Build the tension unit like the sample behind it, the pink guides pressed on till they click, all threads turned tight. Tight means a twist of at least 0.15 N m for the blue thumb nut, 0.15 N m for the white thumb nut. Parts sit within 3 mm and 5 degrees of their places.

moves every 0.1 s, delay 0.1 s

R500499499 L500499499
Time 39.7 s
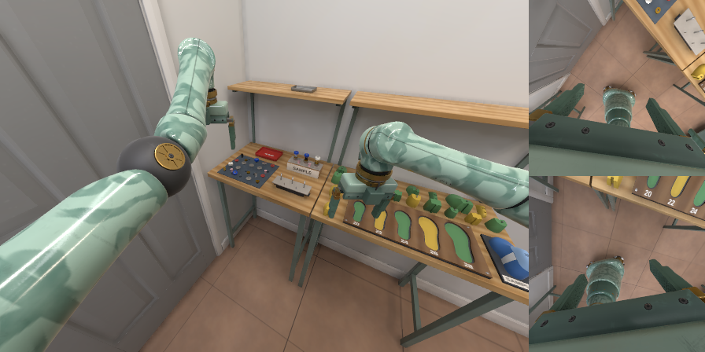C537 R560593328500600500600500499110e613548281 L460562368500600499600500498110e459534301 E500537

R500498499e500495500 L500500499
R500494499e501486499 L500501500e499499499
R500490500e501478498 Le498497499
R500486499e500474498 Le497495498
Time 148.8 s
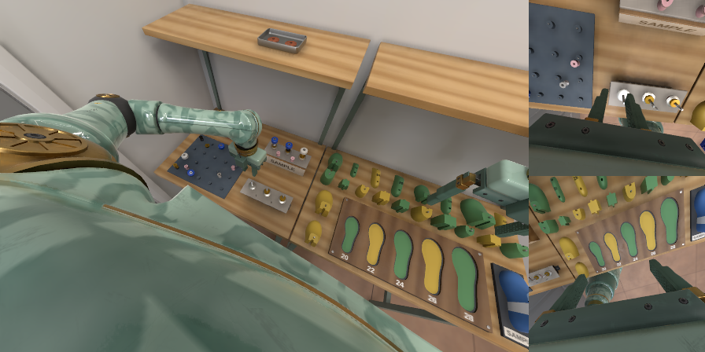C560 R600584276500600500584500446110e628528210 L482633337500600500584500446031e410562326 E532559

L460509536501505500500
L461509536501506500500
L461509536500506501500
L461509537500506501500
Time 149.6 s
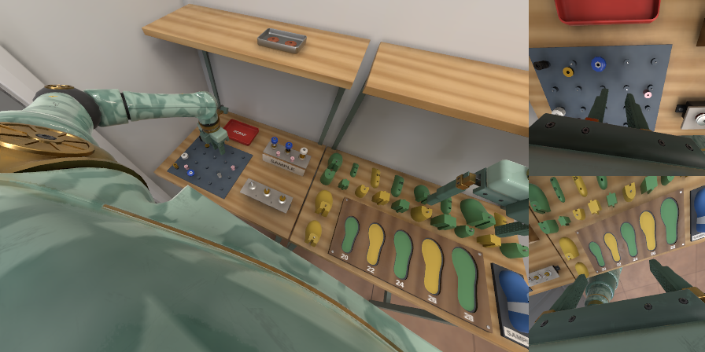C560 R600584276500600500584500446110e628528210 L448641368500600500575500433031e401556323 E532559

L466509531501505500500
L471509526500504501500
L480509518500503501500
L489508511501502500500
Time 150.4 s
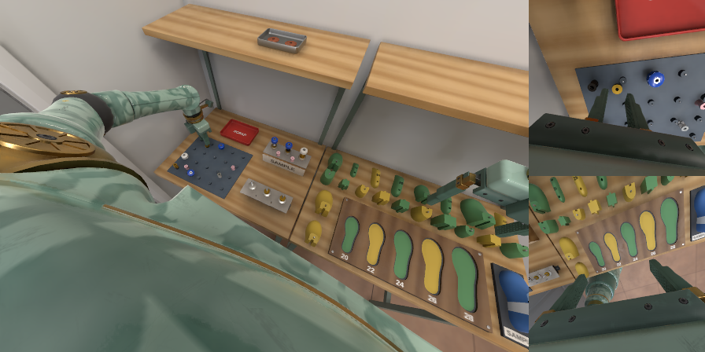C560 R600584276500600500584500446110e628528210 L433647383500600500569500428031e404560324 E532559

L500500500
L500501500
L500506500
L500512499
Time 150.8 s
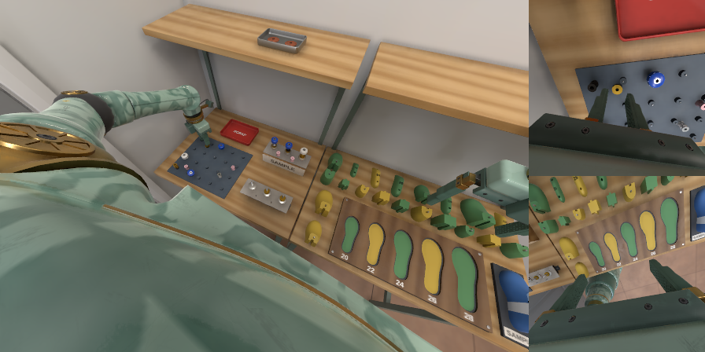C560 R599584276500600500584500446110e628528210 L433647383500600500569500428031e405560324 E532559

L501516499
L500515500
L500510500
L500505500
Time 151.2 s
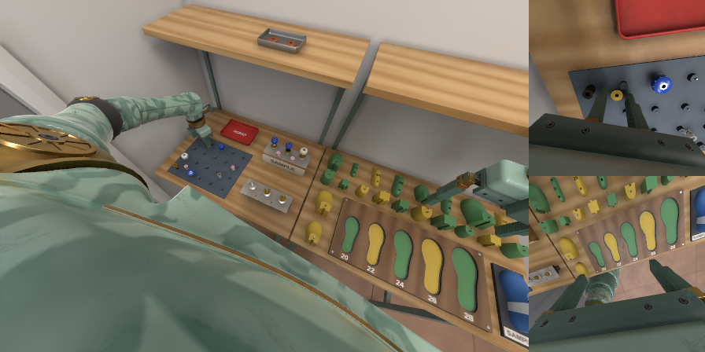C560 R599584276500600500584500446110e628528210 L433653382500600500569500428031e407563324 E532559

hold
hold
L500500499500500500483
hold
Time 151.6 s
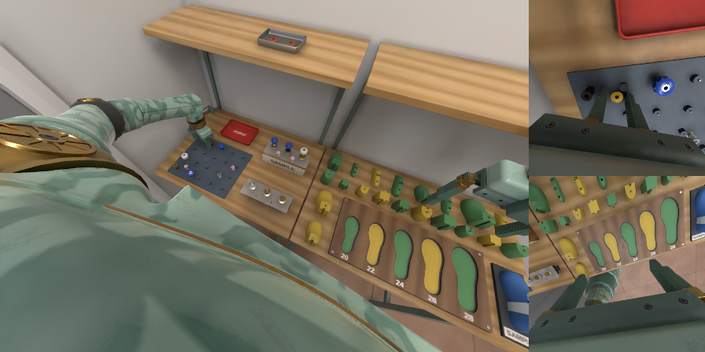C560 R599584276500600500584500446110e628528210 L433654382500600500569500428022e408564324 E532559

hold
hold
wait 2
L503492497500499500490
L508484492500498500500
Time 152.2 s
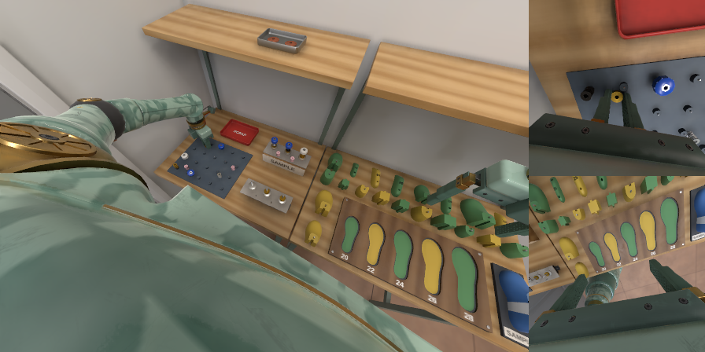C560 R599584276500600500584500446110e628528210 L433653382500600500569500428020e407564324 E532559

L518482481500496500500
L527485470500495499500
L533487464500494499500
L536487462499494500500
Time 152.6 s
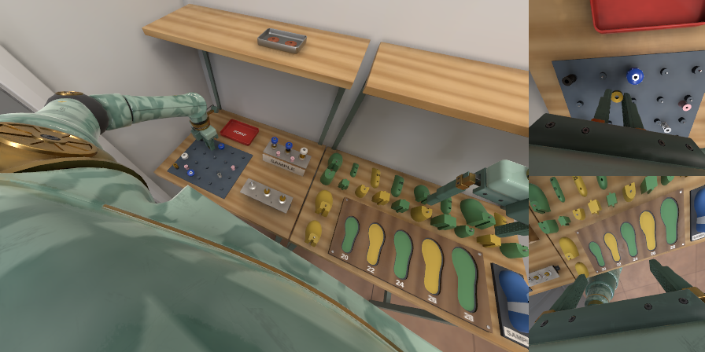C560 R600584277500600500584500446110e628528210 L442647374500600501573501432020e402560323 E532559

L537488461499493500500
L537488461499493500500
L537488461499493500500
L537487461499494499500
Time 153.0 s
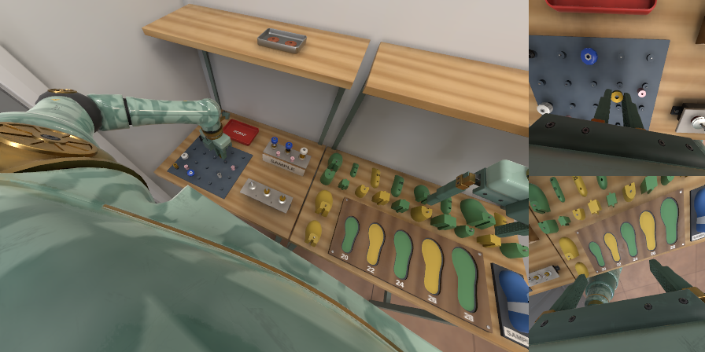C560 R599584276500600500584500446110e628528210 L457642358499600501580501440020e401558322 E532559

L537487462499494499500
L537487462499493500500
L537488462500493500500
L536488463500494500500
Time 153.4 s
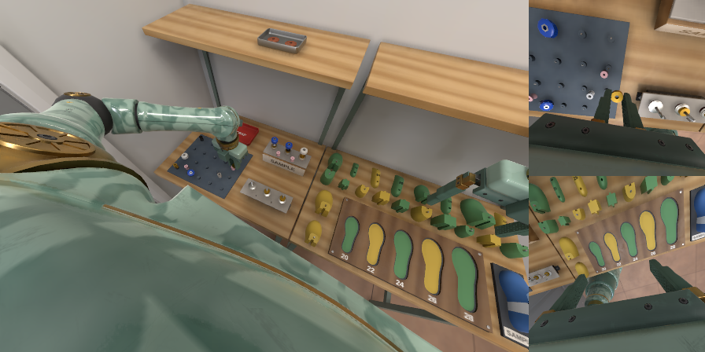C560 R600584276500600500584500446110e628528210 L472637341500600500585500448020e404561323 E532559

L532490467499494500500
L527493471499495500500
L519498479500496500500
L512501487
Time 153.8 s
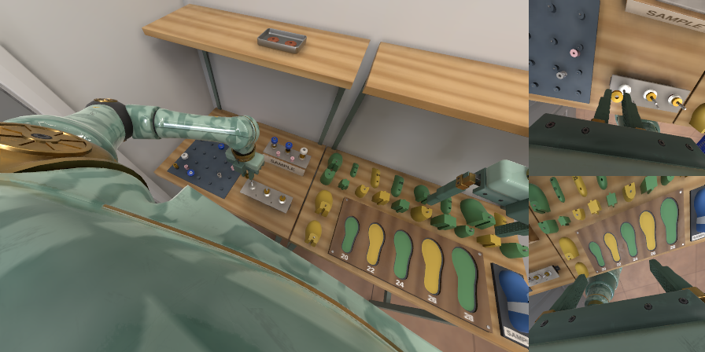C560 R599584276500600500584500446110e627528210 L485633328500600500589500454020e413566326 E532559

L506501494
hold
hold
hold
L499501499
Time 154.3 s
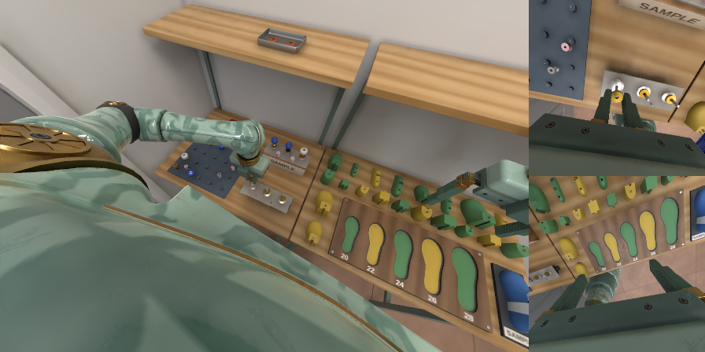C560 R599584276500600500584500446110e628528210 L487634326500600500589500455020e416568327 E532559

L499504499
L499505499
L500505499
L500505500
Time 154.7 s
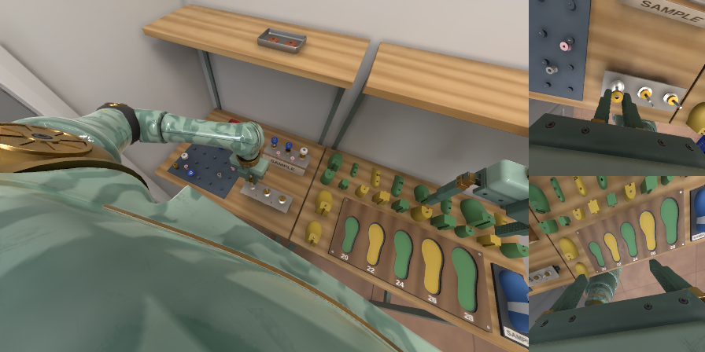C560 R599584276500600500584500446110e628528210 L487636326500600500589500455020e416569326 E532559

L500505500
L500503500
hold
hold
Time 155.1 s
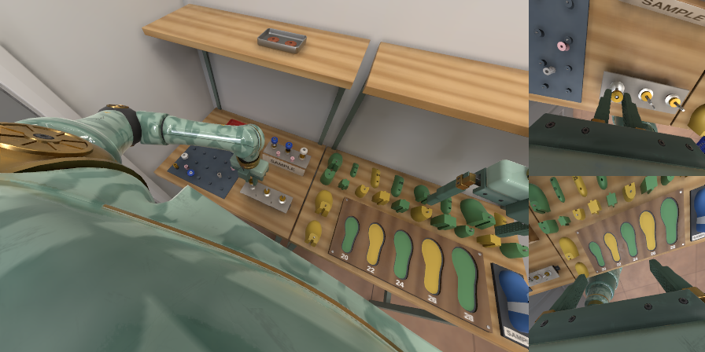C560 R599584276500600500584500446110e628528210 L487637326500600500589500455020e416570326 E532559

L499510500
L499519500
L500517499
L500508499
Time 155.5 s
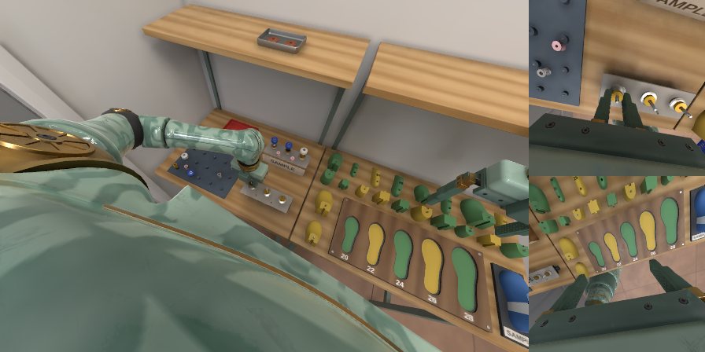C560 R599584276500600500584500446110e628528210 L487643326500600500589500455020e417572324 E532559

L500503500
L500501500500500500510
L500500500500500500507
hold
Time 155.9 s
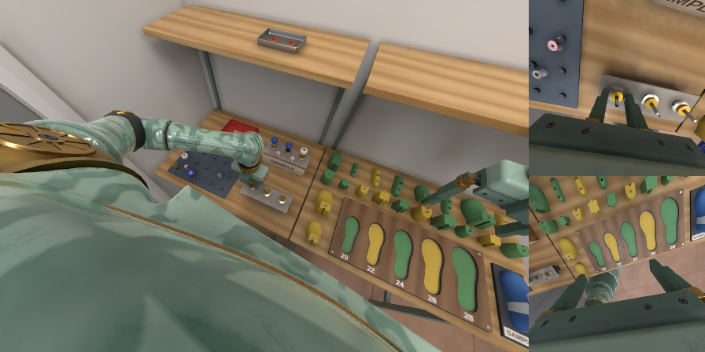C560 R599584277500600500584500446110e628528210 L487644326500600500589500455029e417572324 E532559

hold
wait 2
L500490500
L499480501
L495471505500505500500
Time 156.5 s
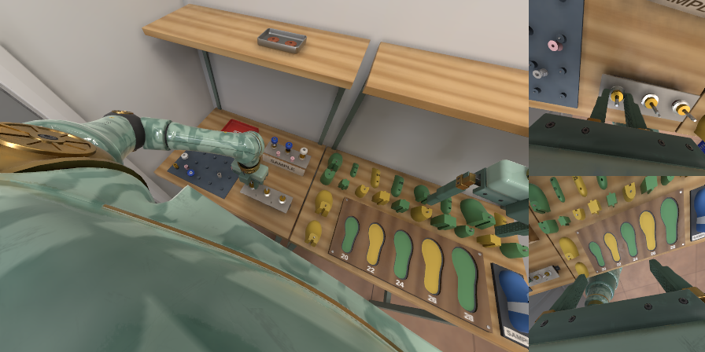C560 R599584276500600500584500446110e628528210 L487641326500600500589500455027e416571325 E532559

L489470511500511500500
L479487522500516500500
L471508532500518500500
L467521536500520500500
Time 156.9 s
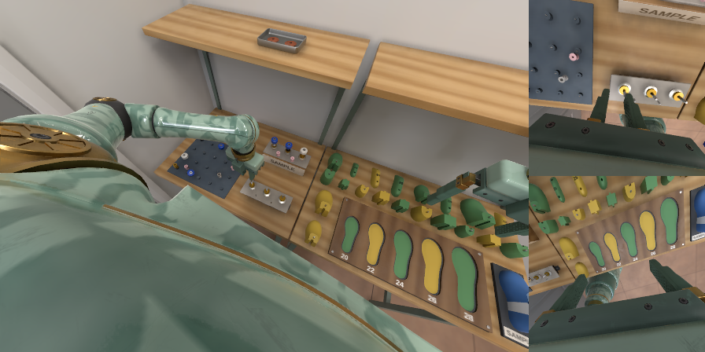C560 R599584277500600500584500446110e627528210 L481633333500600501580500441027e409564325 E532559

L468523535500520500500
L472522531500518500500
L477520525500515500500
L483516518501510500500
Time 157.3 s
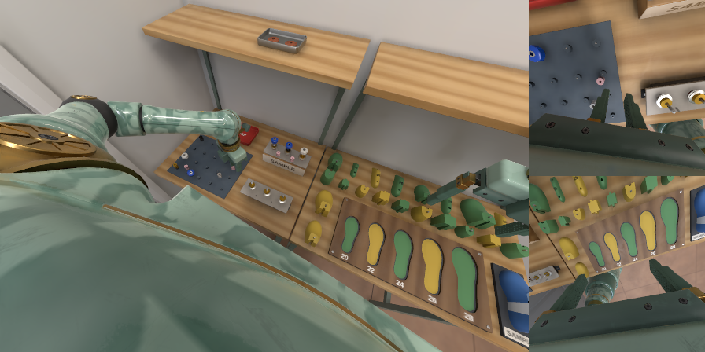C560 R599584276500600500584500446110e628528210 L469643347500600499562500421027e405562323 E532559

L490512510501506500500
L495506504501503500500
hold
L500499500
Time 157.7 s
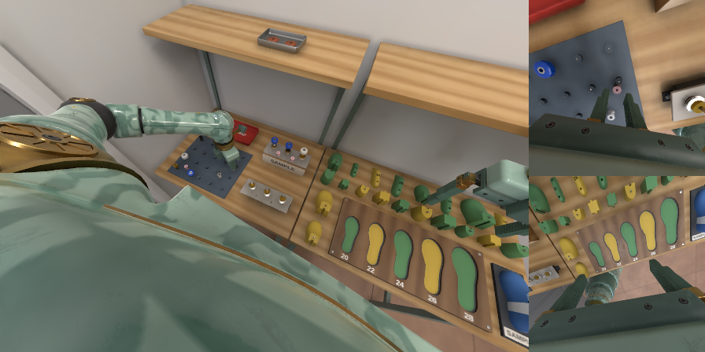C560 R600584276500600500584500446110e628528210 L465647351500600500555500417027e404563322 E532559

hold
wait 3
L501499500
hold
hold
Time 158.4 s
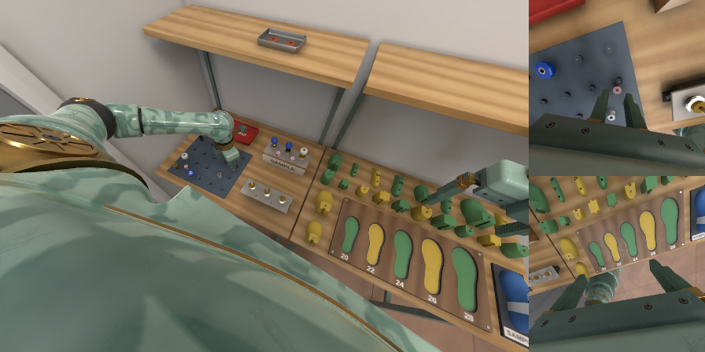C560 R599584277500600500584500446110e628528210 L465647351500600500555500417027e405563322 E532559

hold
L500506500
L500511500
L500514500
L500512500
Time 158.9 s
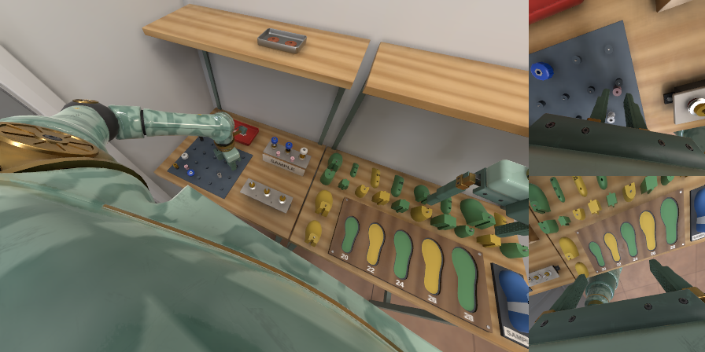C560 R599584277500600500584500446110e628528210 L465649351500600500555500417027e405564322 E532559

L500509499
L500505500
L499503500
hold
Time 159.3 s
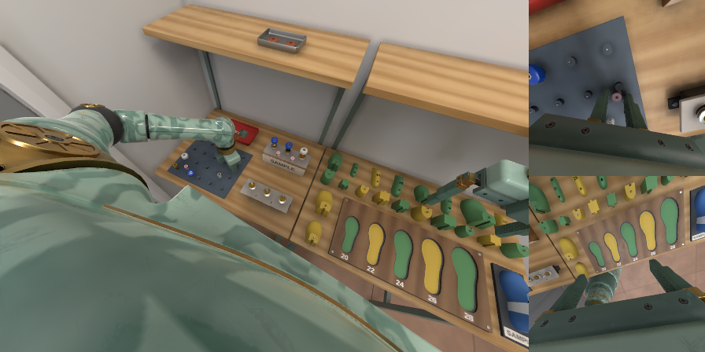C560 R599584276500600500584500446110e628528210 L465653351500600500555500417027e407566322 E532559

hold
L500499500500500500482
hold
hold
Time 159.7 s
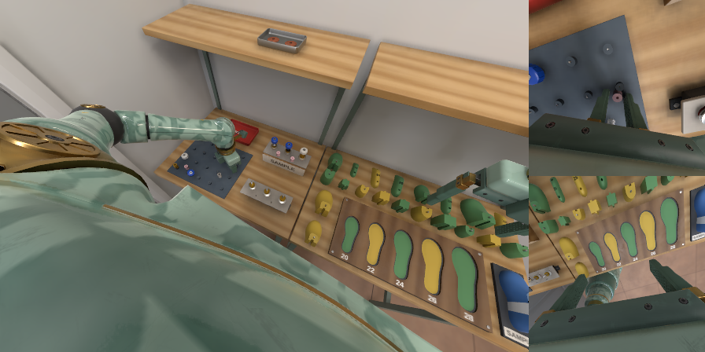C560 R600584276500600500584500446110e628528210 L465654351500600500555500417015e407566322 E532559

hold
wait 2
L501491499500499500500
L503481496500498500500
L510474489500495500500
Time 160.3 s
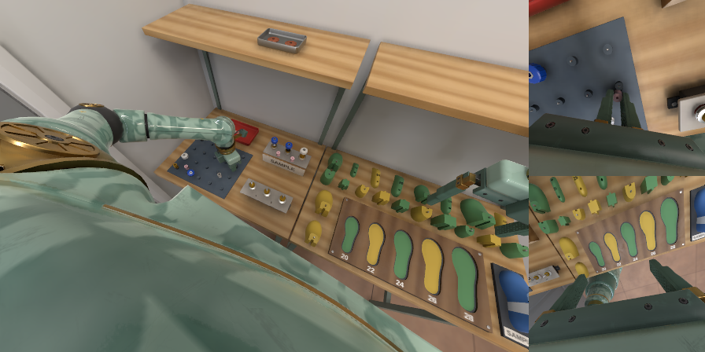C560 R599584276500600500584500446110e628528210 L466650350500600501557500418014e406565322 E532559

L519472479499492500500
L527473471499491500500
L531477467499490500500
L532479465500490500500
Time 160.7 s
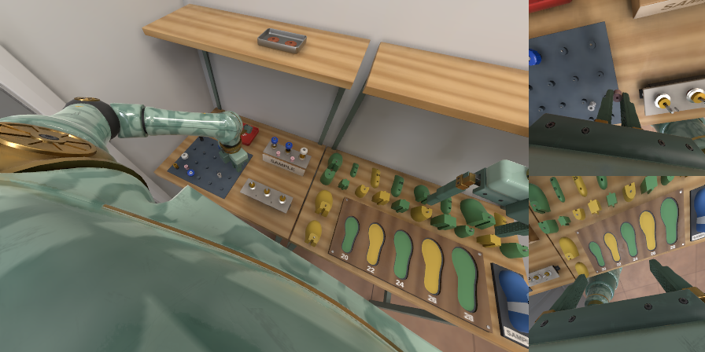C560 R599584277500600500584500446110e628528210 L476639340500600500567500425014e408564324 E532559

L532480465500490500500e521506510
L533480465499490500500
L533479465499489500500
L533480465499489500500
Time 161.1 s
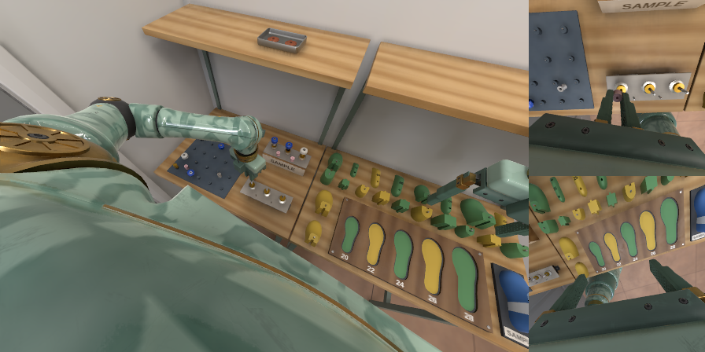C560 R599584276500600500584500446110e628528210 L489630325500600500577500436014e417567328 E532559

L532484465500490500500
L530499467500490500500
L527515471500490500500
L518527480499491500500
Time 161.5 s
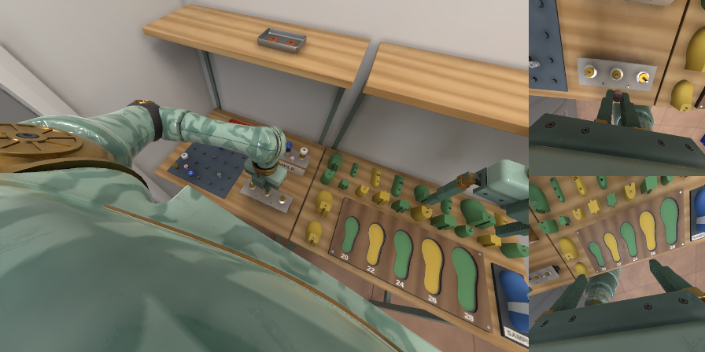C560 R599584276500600500584500446110e627528210 L501628313500600500584500446014e429570331 E532559

L509530490500492500500
L503525497500495499500
L500517499500497499500
L499509499
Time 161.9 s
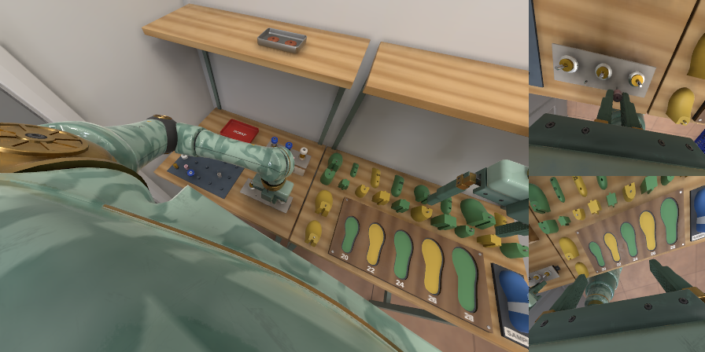C560 R599584276500600500584500446110e628528210 L505639309500600500589500455014e435578327 E532559

hold
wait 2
L500501500
L500503500
L500504500
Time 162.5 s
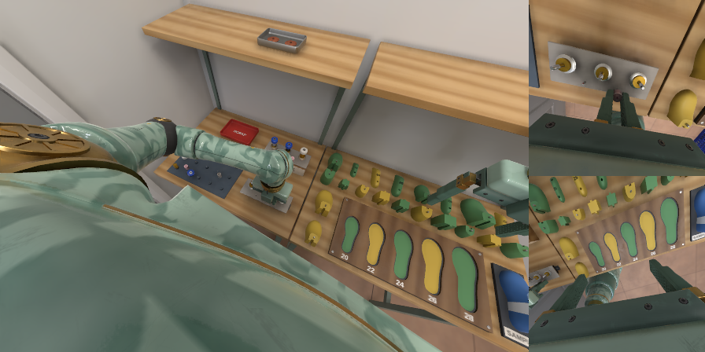C560 R599584276500600500584500446110e628528210 L505641309500600500590500455014e435579326 E532559

L500505500
L500505500
L500504500
L500503500
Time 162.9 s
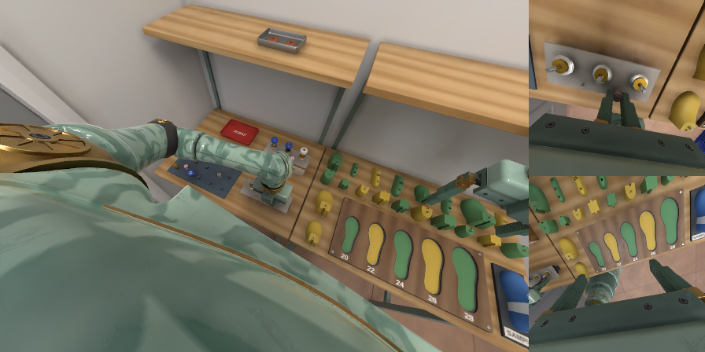C560 R599584276500600500584500446110e628528210 L505643309500600500589500455014e435580325 E532559

hold
hold
hold
L500503500
L500505500500500500510
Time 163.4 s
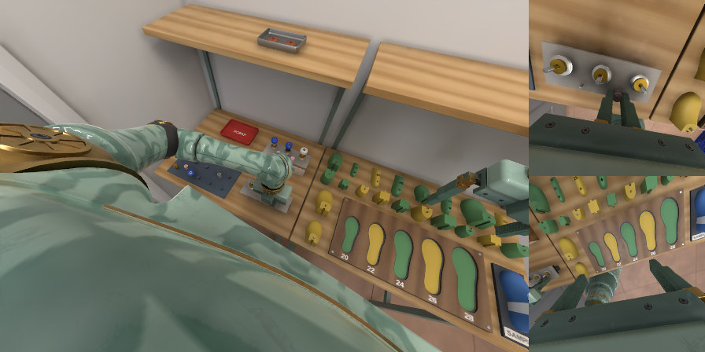C560 R599584276500600500584500446110e628528210 L505644309500600500590500455014e435581325 E532559

L500504500500500500508
hold
hold
L499498500
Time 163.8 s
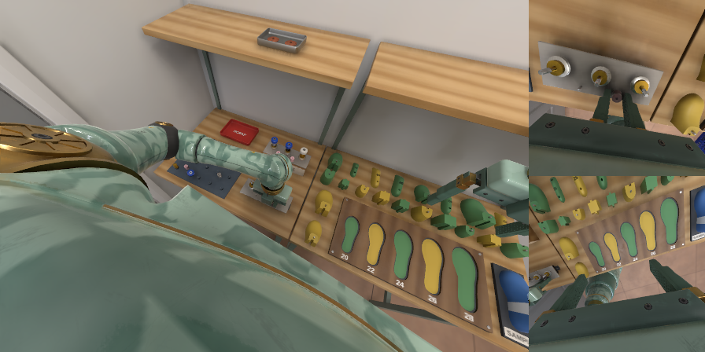C560 R599584276500600500584500446110e627528210 L505646309500600500590500455022e435581325 E532559

L499493500
L500487500
L501489501
L501494502
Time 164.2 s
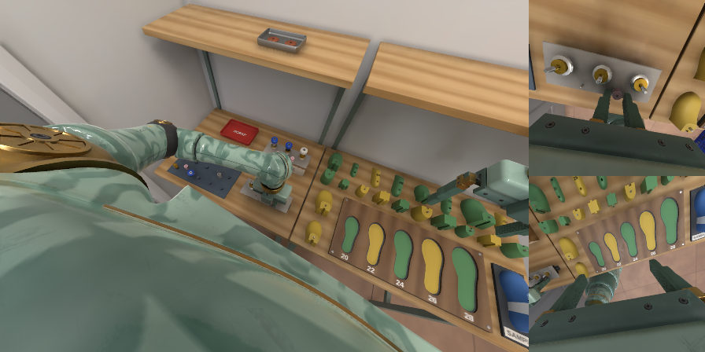C560 R599584276500600500584500446110e628528210 L505643309500600500590500455022e434580326 E532559

L501498502
hold
hold
L500500499500500500484
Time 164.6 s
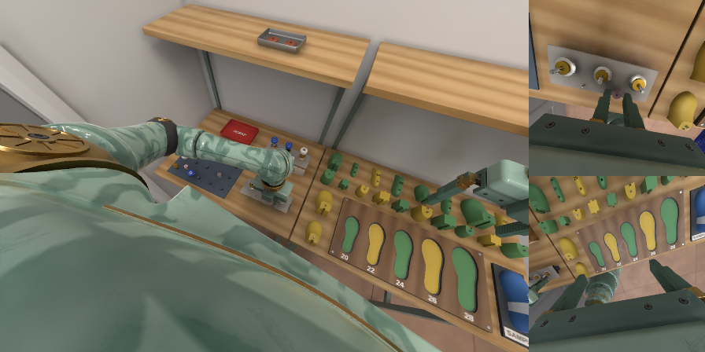C560 R599584276500600500584500446110e628528210 L505641310500600500590500455022e435579326 E532559

hold
hold
hold
hold
L500502500
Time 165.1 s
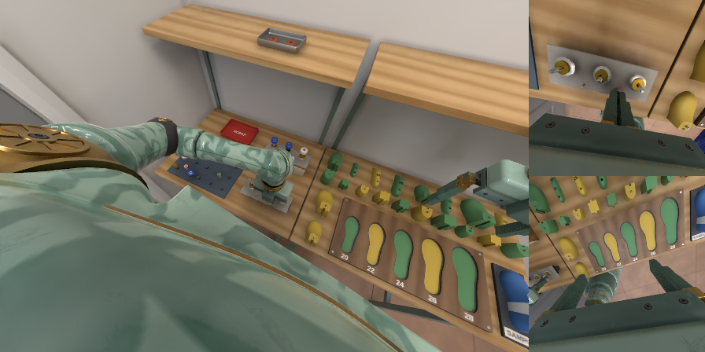C560 R599584276500600500584500446110e628528210 L505642309500600500590500455003e435579326 E532559

L500505500
L499507500
L499507500
L499510500
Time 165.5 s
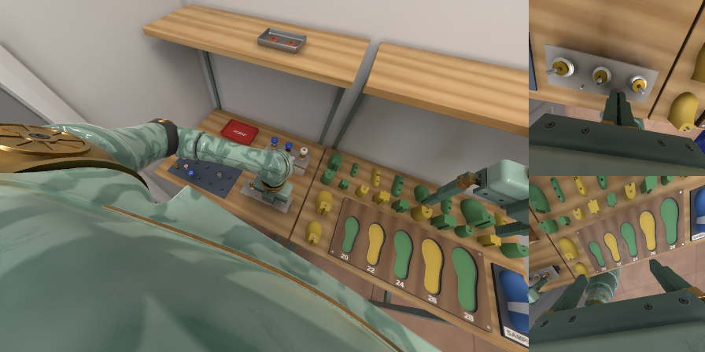C560 R600584277500600500584500446110e628528211 L505643310500600500589500455003e435580326 E532559

L499512500
L499512500
L499512500
hold
L499511500
L499507500
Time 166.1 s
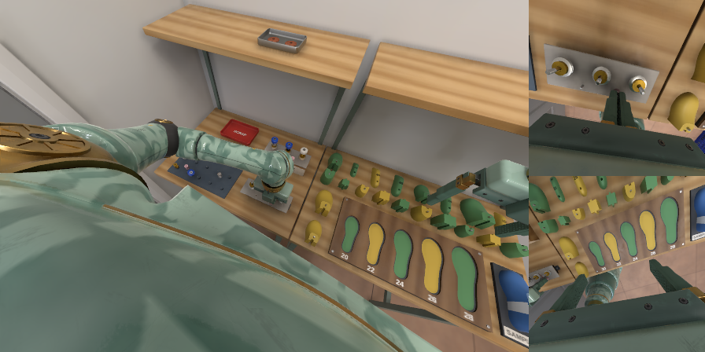C560 R600584277500600500584500446110e628528211 L505643310500600500589500455003e435580326 E532559

L499502500
L499498500
L499496500
hold
